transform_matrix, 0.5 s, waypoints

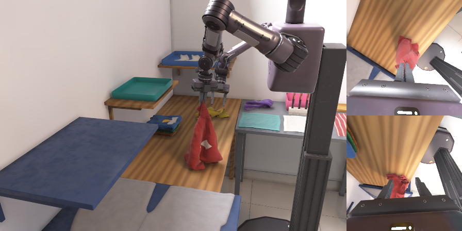R 406 -302 994, -1 56 -83, -96 -23 -15, 60. L 431 50 1119, 10 -2 -99, -86 -50 -8, 3. Base. Camera 161 1365 1624, 28 -88 -39, -96 -29 -3
right matrix: 0.274 -0.962 -0.008 0.406 -0.797 -0.231 0.558 -0.302 -0.539 -0.147 -0.830 0.994; gripper: 0.060
left matrix: 0.497 -0.861 0.105 0.431 -0.865 -0.502 -0.019 0.050 0.069 -0.081 -0.994 1.119; gripper: 0.003
base: 0.000 0.000 0.000

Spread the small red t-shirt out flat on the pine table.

right matrix: 0.308 -0.951 -0.001 0.408 -0.807 -0.261 0.529 -0.300 -0.504 -0.162 -0.848 0.992
left matrix: 0.496 -0.861 0.109 0.430 -0.866 -0.500 -0.009 0.065 0.062 -0.090 -0.994 1.106; gripper: 0.000
